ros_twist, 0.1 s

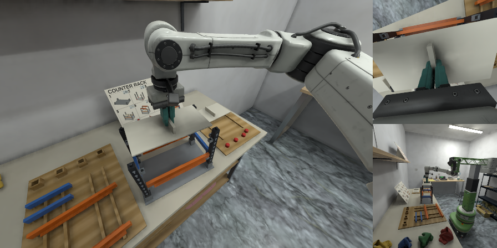R 803 -2 309, 1 4 -100, 14 99 4, 9. Base. Head -37 43. Camera 508 145 593, 58 -44 -68, -60 -80 0

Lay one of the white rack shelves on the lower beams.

twist: {linear: {x: 0.001, y: 0.004, z: -0.010}, angular: {x: 0.00, y: 0.00, z: 0.00}}
gripper: {position: 0.000}
cmd_vel: {linear: {x: 0.000, y: 0.000}, angular: {z: 0.00}}
head: {pan: 0.00, tilt: 0.00}
